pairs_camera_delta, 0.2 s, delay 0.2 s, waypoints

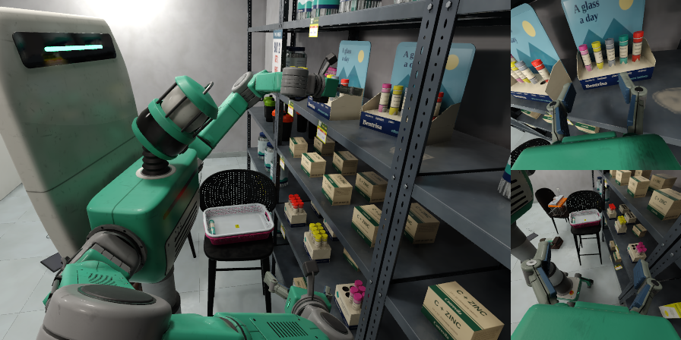R 93 257 689, -5 -6 100, 96 26 6, 116. L 294 -252 956, 86 -4 51, 49 36 -79, 69. Base. Camera 1742, 1 -92 -40

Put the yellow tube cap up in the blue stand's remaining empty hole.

R: position x=+0 y=+0 z=+0 rotation rx=-0.1 ry=+0.0 rz=+0.0 | L: position x=-4 y=+0 z=-2 rotation rx=-0.1 ry=-0.4 rz=+0.8 | base forward=+1 left=+0 turn_left=+0.0
